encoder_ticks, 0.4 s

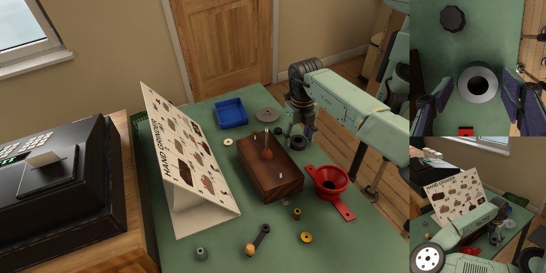R joints -40 109 71 140 64 87 -1, 458 -166 33, 0 0 -100, -98 19 0, 64. Torso joints 555. Base. Camera 915 273 672, -23 -69 -69, -87 46 -17
1587,3291,2855,3644,2771,3036,2034,64,555,0,0,2048

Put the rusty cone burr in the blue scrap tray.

1608,3301,2761,3577,2693,3137,2040,64,556,0,0,2048
